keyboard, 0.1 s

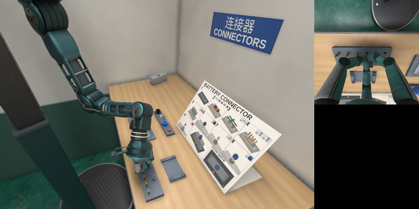R -74 574 389, 0 100 0, 17 0 99, 3, tips 0 -9 152, 9 5 152, -9 5 152. Base. Camera 1432, -1 56 83, 100 2 0

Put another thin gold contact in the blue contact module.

> a2 r9 w12 q2 x3
